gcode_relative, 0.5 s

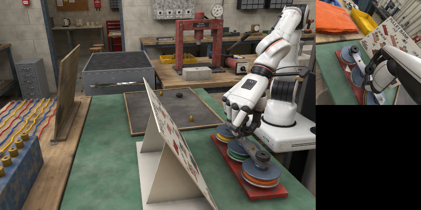R 483 434 106, 0 -1 -100, 87 49 -1, 18, tips 24 40 154, 24 94 156, 9 64 89, -14 60 79, -31 59 72. Base. Camera 854 1090 501, -12 -92 -37, -99 14 -3

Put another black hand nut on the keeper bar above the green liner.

G91 G1 X2.2 Y-2.5 Z-10.7 A0.0 B0.0 C0.0 S2.9
